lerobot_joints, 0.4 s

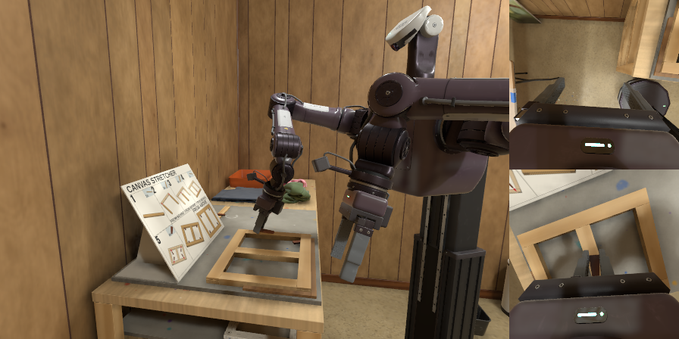R joints 106 25 -120 109 -75 -12 31, 481 -151 108, 28 -23 -93, -63 -78 0, 18. L joints 109 71 -100 127 -84 -9 -60, 452 291 212, 34 5 -94, -38 -90 -19, 110. Torso joints 791. Base. Camera 703 688 444, -24 -96 -17, -97 24 0
{"right_j1.pos": 106.0, "right_j2.pos": 25.3, "right_j3.pos": -119.8, "right_j4.pos": 109.0, "right_j5.pos": -74.7, "right_j6.pos": -11.8, "right_j7.pos": 30.9, "right_grip.pos": 17, "left_j1.pos": 109.0, "left_j2.pos": 71.3, "left_j3.pos": -100.1, "left_j4.pos": 126.6, "left_j5.pos": -83.8, "left_j6.pos": -8.8, "left_j7.pos": -60.2, "left_grip.pos": 100, "t1.pos": 791.3, "forward.pos": 0.0, "left.pos": 0.0, "turn_left.pos": 0.0}

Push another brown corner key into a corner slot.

{"right_j1.pos": 106.8, "right_j2.pos": 4.6, "right_j3.pos": -120.1, "right_j4.pos": 100.4, "right_j5.pos": -74.0, "right_j6.pos": -3.2, "right_j7.pos": 45.4, "right_grip.pos": 0, "left_j1.pos": 109.1, "left_j2.pos": 71.2, "left_j3.pos": -99.9, "left_j4.pos": 126.5, "left_j5.pos": -84.0, "left_j6.pos": -8.6, "left_j7.pos": -60.1, "left_grip.pos": 100, "t1.pos": 789.9, "forward.pos": 0.1, "left.pos": 0.0, "turn_left.pos": 0.0}
